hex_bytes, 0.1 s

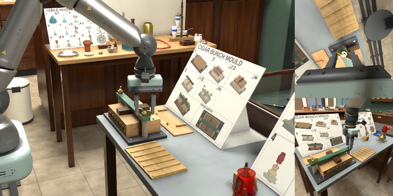R -8 501 1206, 0 100 0, -99 0 -11, 42. Camera 612, 0 35 94, 100 0 0

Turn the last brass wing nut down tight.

8008008008008008009EA
